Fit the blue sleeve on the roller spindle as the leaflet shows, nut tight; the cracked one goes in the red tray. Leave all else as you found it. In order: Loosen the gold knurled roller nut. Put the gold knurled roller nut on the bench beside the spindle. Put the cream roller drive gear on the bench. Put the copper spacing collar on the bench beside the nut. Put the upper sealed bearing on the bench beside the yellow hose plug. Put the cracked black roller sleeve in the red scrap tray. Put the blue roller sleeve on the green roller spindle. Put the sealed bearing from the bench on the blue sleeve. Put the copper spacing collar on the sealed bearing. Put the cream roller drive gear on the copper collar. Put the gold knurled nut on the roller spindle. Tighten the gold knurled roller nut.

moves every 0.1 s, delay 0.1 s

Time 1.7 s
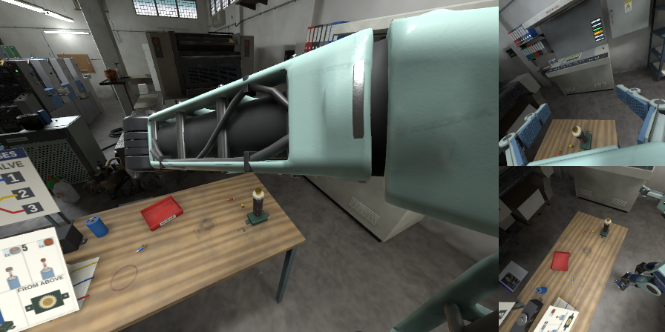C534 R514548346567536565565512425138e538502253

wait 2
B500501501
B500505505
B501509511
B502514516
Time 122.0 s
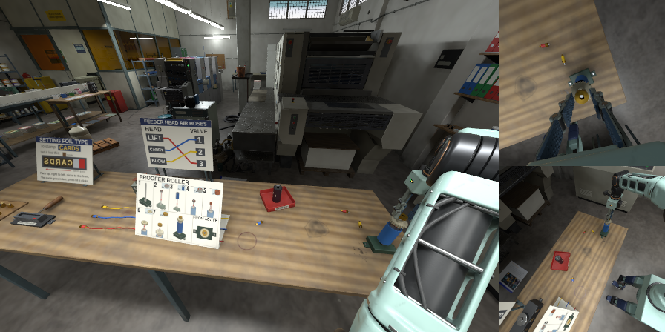C534 R648624353500600499597499474038e583532298

R501502501500456500500
R500501501500448500500
R500500500500447500500
R500500500500446500500
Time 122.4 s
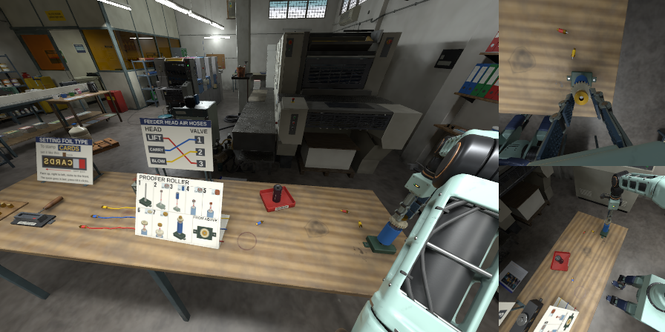C534 R648625353501600499596500529038e585533296

R500500500500446500500e510501490
R500500500500446500500
R500500500500446501500
R499500500500446501500
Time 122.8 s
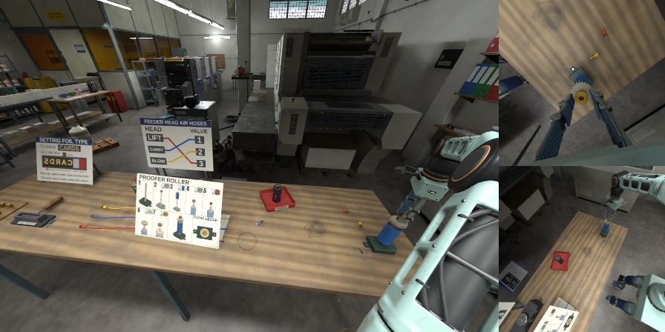C534 R648625353501600499544500590038e589533292

R500500500500446500500
R500500499500446500500
R500500500500447500500e510503490
R500500500500447500500
